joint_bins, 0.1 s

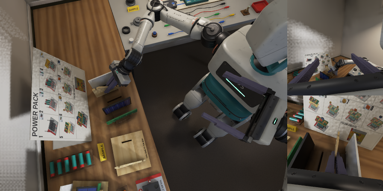R joints 68 76 -72 114 -129 63 55, 555 -406 56, 64 -12 -76, -18 -98 0, 5. L joints 69 36 -21 140 78 -61 -135, 339 -9 437, 37 -93 -2, -90 -37 23, 128. Torso joints 315. Base. Camera 630 16 895, -24 -31 -92, -80 59 1

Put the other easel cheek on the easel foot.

129 128 129 128 129 129 127 0 128 128 128 128 128 128 128 255 128 128 128 128
